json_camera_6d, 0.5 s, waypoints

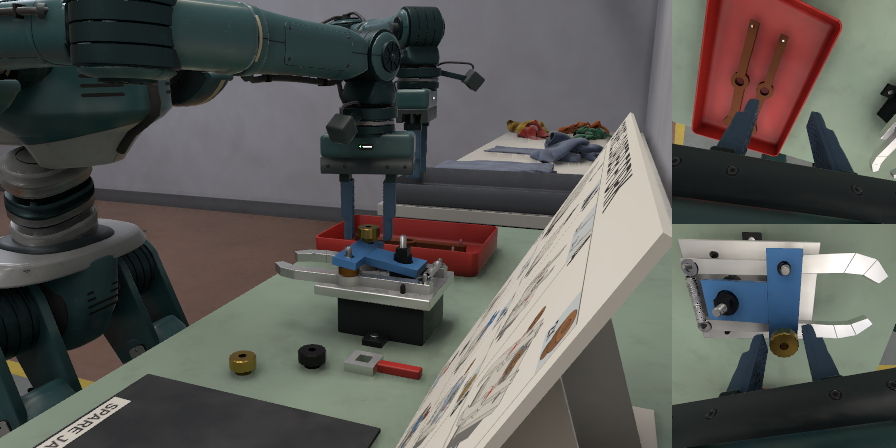R 41 7 761, 1 97 24, -98 -3 18, 37. L 126 -89 951, 2 97 24, -28 23 -93, 51. Base. Camera 294, -2 -97 -24
{"right": {"position": [0.041, 0.007, 0.761], "rotation": [-0.179, 0.238, -0.955, -0.984, -0.029, 0.177], "gripper": 0.037}, "left": {"position": [0.126, -0.089, 0.951], "rotation": [0.961, 0.050, -0.272, -0.276, 0.232, -0.933], "gripper": 0.051}, "base": [0.000, 0.000, 0.000]}

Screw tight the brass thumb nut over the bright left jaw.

{"right": {"position": [0.041, 0.007, 0.761], "rotation": [0.843, 0.115, -0.525, -0.537, 0.209, -0.817], "gripper": 0.037}, "left": {"position": [0.127, -0.089, 0.950], "rotation": [0.961, 0.050, -0.272, -0.276, 0.233, -0.933], "gripper": 0.051}, "base": [0.000, 0.000, 0.000]}
